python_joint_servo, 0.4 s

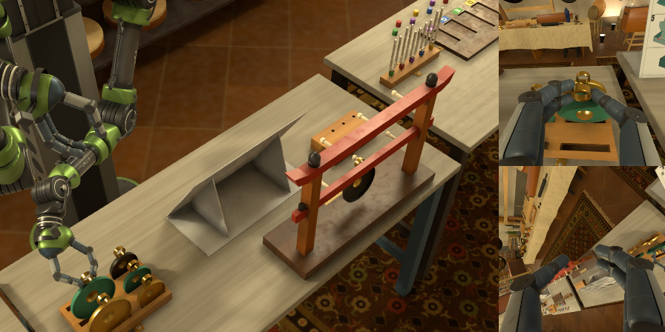R joints 24 79 92 65 -96 159, 669 -318 710, 58 34 -74, -45 -63 -64, 40, tips 0 -28 145, 12 28 147, -12 29 146. L joints -63 28 76 -32 -42 132, 543 -343 173, 93 6 -37, 0 -99 -15, 22, tips 0 20 145, 12 -19 146, -12 -19 146. Torso joints 514. Base. Camera 1518 -728 1587, -50 48 -72, 69 73 1
right.servo_j([0.419, 1.382, 1.612, 1.134, -1.674, 2.773])
right.gripper.move(0.040)
right.move_thumb(0.000, -0.028, 0.145)
right.move_index(0.012, 0.028, 0.147)
right.move_middle(-0.012, 0.029, 0.146)
left.servo_j([-1.093, 0.485, 1.331, -0.567, -0.730, 2.305])
left.gripper.move(0.022)
left.move_thumb(0.000, 0.020, 0.145)
left.move_index(0.012, -0.019, 0.146)
left.move_middle(-0.012, -0.019, 0.146)
torso.move(0.514)
base.move(0.000, 0.000, 0.000)

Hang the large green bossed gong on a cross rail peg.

right.servo_j([0.418, 1.382, 1.613, 1.133, -1.675, 2.774])
right.move_thumb(0.000, -0.029, 0.145)
left.servo_j([-1.051, 0.457, 1.617, -0.411, -0.939, 2.142])
left.gripper.move(0.007)
left.move_thumb(0.000, 0.005, 0.140)
left.move_index(0.012, -0.006, 0.142)
left.move_middle(-0.012, -0.006, 0.142)
